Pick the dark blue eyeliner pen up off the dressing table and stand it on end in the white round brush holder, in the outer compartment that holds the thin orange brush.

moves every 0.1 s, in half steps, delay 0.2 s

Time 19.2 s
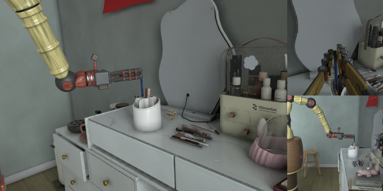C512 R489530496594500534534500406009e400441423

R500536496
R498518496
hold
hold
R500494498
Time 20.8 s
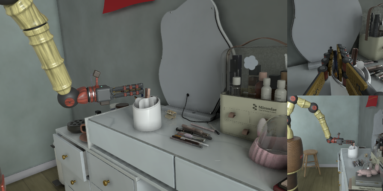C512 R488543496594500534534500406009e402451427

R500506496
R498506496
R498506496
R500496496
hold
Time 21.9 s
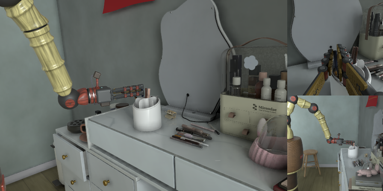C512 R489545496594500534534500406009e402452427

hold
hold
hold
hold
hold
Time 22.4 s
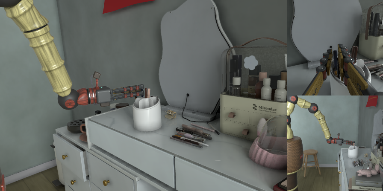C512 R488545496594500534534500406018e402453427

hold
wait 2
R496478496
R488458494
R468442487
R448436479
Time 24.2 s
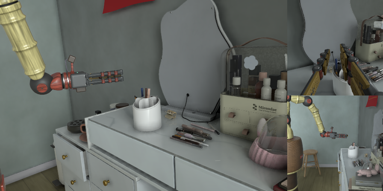C512 R468527489594500534534500406026e389434419

R498496496
hold
hold
hold
hold
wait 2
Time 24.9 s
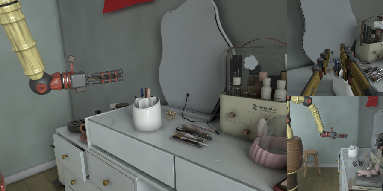C512 R468527489594500534534500406026e389434419

hold
hold
hold
hold
hold
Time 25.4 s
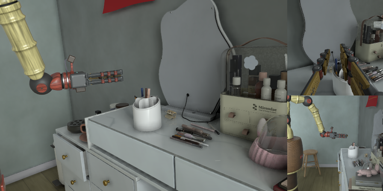C512 R468527489594500534534500406026e389434419

done
